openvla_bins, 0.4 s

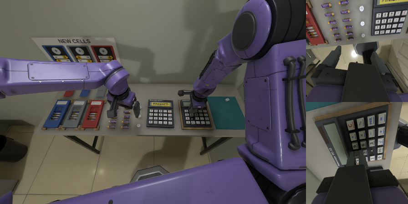R 223 44 698, 0 56 83, -1 83 -56, 15. L -117 39 538, 0 56 83, 95 26 -18, 94. Base. Camera 649, 0 -56 -83

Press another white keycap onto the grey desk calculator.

128 129 130 128 128 128 0 128 128 128 128 128 128 255 128 128 128
